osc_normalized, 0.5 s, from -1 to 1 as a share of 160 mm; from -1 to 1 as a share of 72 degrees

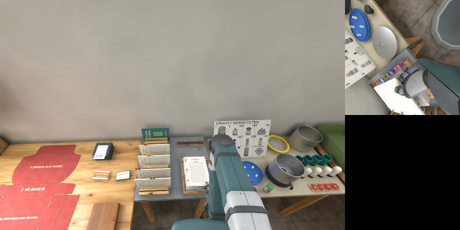R 399 34 107, 97 24 -3, 1 -16 -99, 8, tips 15 35 125, 21 58 125, 4 58 125. Base. Camera 21 185 1028, 71 11 -70, 15 -99 0

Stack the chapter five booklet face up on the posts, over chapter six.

[-0.156, -0.030, -0.060, -0.014, 0.137, -0.005, 0.75, 0.000, -0.008, 0.000, 0.000, 0.009, 0.003, 0.000, 0.014, 0.002, 0.000, 0.000, 0.000]
